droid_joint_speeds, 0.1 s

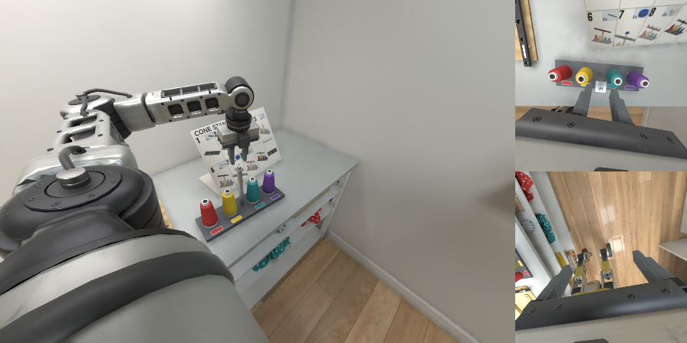R joints 125 42 -98 108 -60 97 -114, 374 -152 392, 0 0 -100, 0 -100 0, 110. L joints 82 89 -77 112 82 -97 100, 351 460 242, 3 17 -99, 98 -21 -1, 32. Torso joints 447. Base. Head 49 38. Camera 96 65 553, 51 60 -62, 76 -65 0

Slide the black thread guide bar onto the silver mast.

[0.00, 0.00, 0.00, 0.00, 0.00, 0.00, 0.00, 0.00, 0.09, 0.18, 0.14, 0.04, 0.14, -0.11, -0.88, 0.71, 0.000, 0.000, 0.000, 0.00, 0.00, 0.00]
